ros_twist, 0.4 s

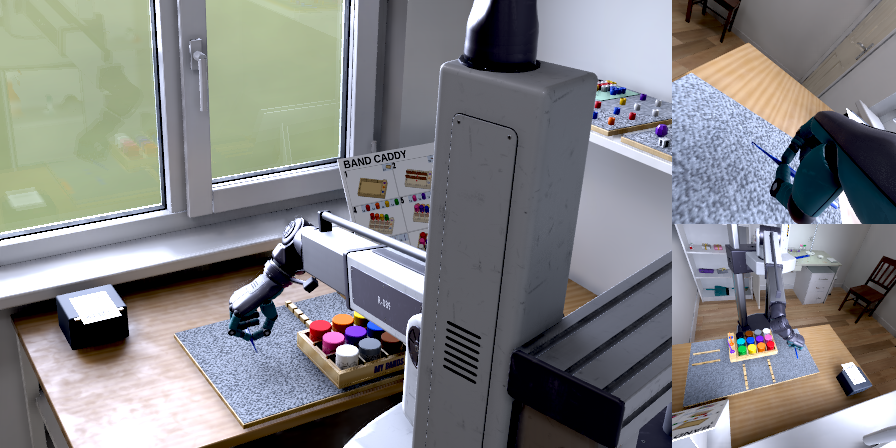R 701 -160 54, 1 3 -100, 39 92 3, 0, tips 18 38 104, 19 54 103, 6 34 79, -8 30 71, -17 31 64. Base. Camera -476 795 1000, 64 -65 -41, -70 -71 3

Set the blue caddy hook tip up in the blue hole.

twist: {linear: {x: -0.009, y: -0.013, z: 0.242}, angular: {x: 0.40, y: -0.05, z: -0.51}}
gripper: {position: 0.000}
thumb: {thumb_x: 0.000, thumb_y: 0.000, thumb_z: 0.000}
index: {index_x: 0.000, index_y: 0.000, index_z: 0.000}
middle: {middle_x: 0.000, middle_y: 0.000, middle_z: 0.000}
ring: {ring_x: 0.000, ring_y: 0.000, ring_z: 0.000}
little: {little_x: 0.000, little_y: 0.000, little_z: 0.000}
cmd_vel: {linear: {x: 0.000, y: 0.000}, angular: {z: 0.000}}
